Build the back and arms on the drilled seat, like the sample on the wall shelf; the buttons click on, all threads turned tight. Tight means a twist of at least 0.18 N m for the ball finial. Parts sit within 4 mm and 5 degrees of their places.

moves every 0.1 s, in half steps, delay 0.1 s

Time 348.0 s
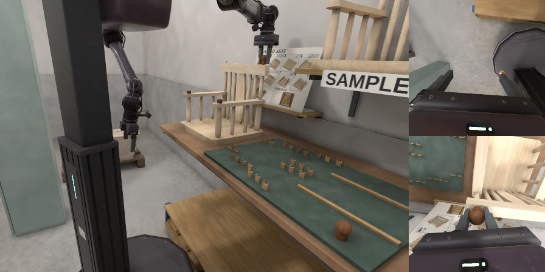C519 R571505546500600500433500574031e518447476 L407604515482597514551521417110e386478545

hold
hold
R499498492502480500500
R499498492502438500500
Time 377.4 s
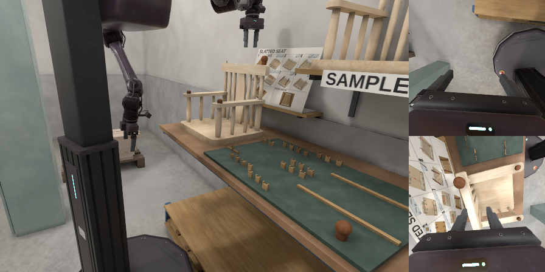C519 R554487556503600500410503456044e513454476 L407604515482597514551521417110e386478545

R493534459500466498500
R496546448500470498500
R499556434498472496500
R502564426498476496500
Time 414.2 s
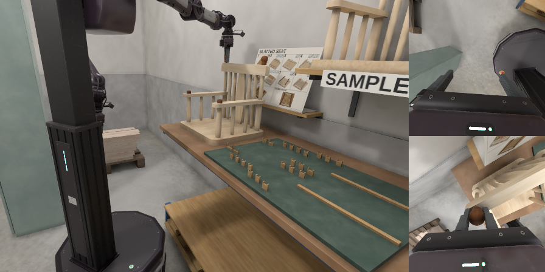C519 R532505612501600500490500401031e480447541 L347604557479597509571521433110e319478581

R498498496504606502500e502502498
R498498494504606500500e500498500
R498498494504606500500e498500500
R498498496504604500500e500506498
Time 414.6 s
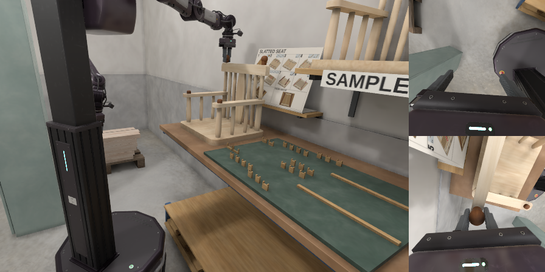C519 R532505612501600501421501438031e480447541 L347604557479597509571521433110e319478581

R498498496504604500500e500500500
R498498496502606500500e500498500
R498498496502606500500e500500500
R496498494502606500500e500502500
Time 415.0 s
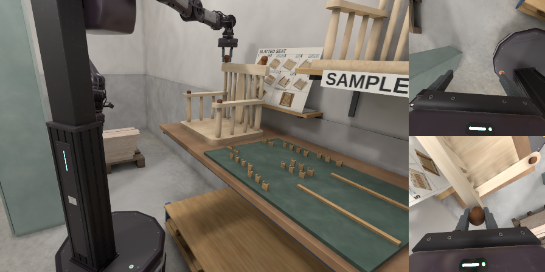C519 R532505612501600501401501513031e480448541 L347604557479597509571521433110e319478581

R496498494502606500500e502492502
R496498494502598502500e502486502
R496498494502562502500
hold
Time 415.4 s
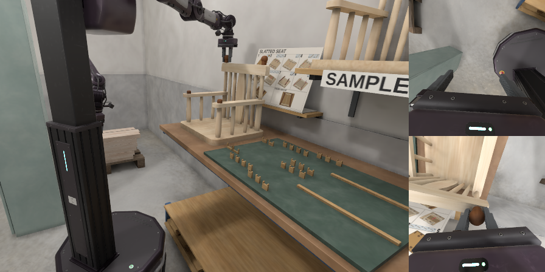C519 R532505612502600501430500571031e480447541 L347604557479597509571522433110e319478581

hold
hold
R496498494500500500511
hold
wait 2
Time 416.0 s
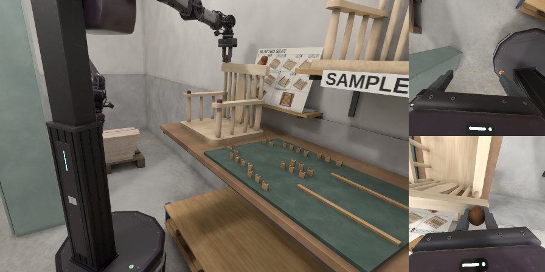C519 R532505612502600501431500572035e480447542 L347604557479597509571522433110e319478581

hold
R496498494
R498498494500476500500
R499498492500434500500
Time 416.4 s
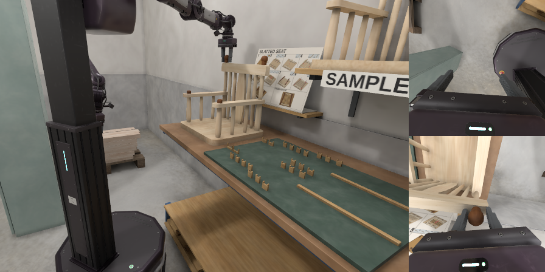C519 R532505613502600501426500567042e480447542 L347604557479597509571521433110e319478581

R499498492500404500500e505538488
R497500492498396498500e507538489
R499498492498396498500e507532487
R498498494500394500500
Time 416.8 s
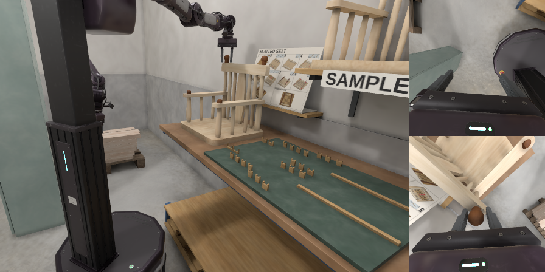C519 R532505613502600501400502498042e481456539 L347604557479597509571521433110e319478581

R498500494500396500500
R498498494500396498500
R498496494498396498500
R498498496498396498500
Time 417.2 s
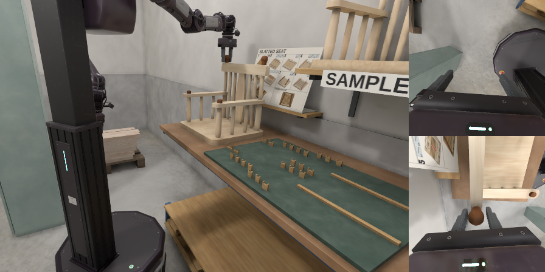C519 R532505612502600501432502427042e482462536 L347604557479597509571521433110e319478581

R498498496500396500500
R498500496500396500500
R498498496498396498500
R498498496498394498500
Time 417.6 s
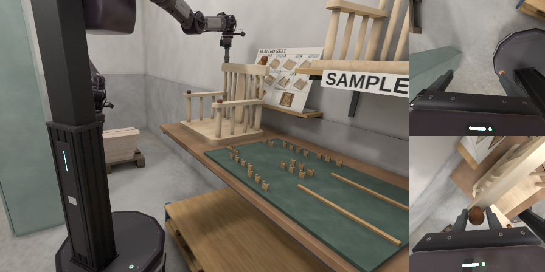C519 R532505612502600501505501400042e484462534 L347604557479597509571521433110e319478581

R498496496498394500500
R498498496498396500500
R498498496500396498500
R496498494500396498500e520460502
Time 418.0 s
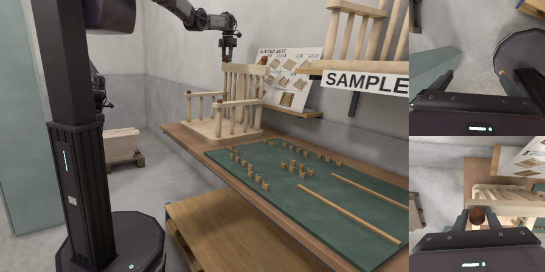C519 R532505612502600501576500434042e486458534 L347604557479597509571521433110e319478581

R496498494498396500500
R498496494498396500500
R496496494500396498500
R496498494500396498500e504482502
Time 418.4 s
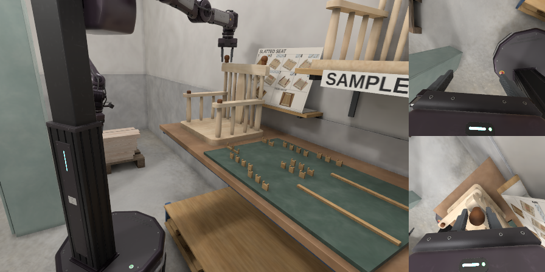C519 R532505612501600502600498508042e490449535 L347604557479597509571522433110e319478581

R496498494498396498500e500492502
R494498494498394498500e498494504
R496496496498394498500e498496502
R496498494498394498500e498500502
